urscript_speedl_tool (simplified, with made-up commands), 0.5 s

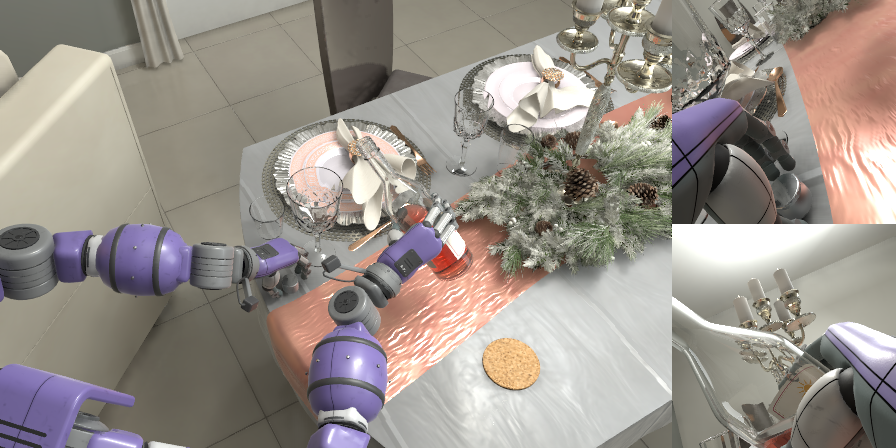R 136 822 718, 21 18 96, 79 -61 -6, 52, tips 15 12 124, 21 80 125, 4 78 124, -13 80 121. L -99 1004 693, 14 98 13, -71 19 -68, 44, tips 14 -17 124, 24 -76 125, 6 -76 125, -10 -42 59. Camera 1785, -1 77 64, 100 1 0

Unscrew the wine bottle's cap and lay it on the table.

right: speedl(in_tool([-0.013, -0.019, 0.005, 0.00, -0.10, -0.36]), a=5)
right: rq_move(158)
right: set_thumb([0.000, 0.000, 0.000])
right: set_index([0.000, 0.000, 0.000])
right: set_middle([0.000, 0.000, 0.000])
right: set_ring([0.000, 0.000, 0.000])
left: speedl(in_tool([0.005, 0.002, -0.039, 0.00, 0.00, 0.00]), a=5)
left: rq_move(107)
left: set_thumb([0.001, 0.000, 0.001])
left: set_index([-0.002, -0.003, 0.000])
left: set_middle([0.001, -0.003, 0.001])
left: set_ring([0.000, 0.001, 0.009])
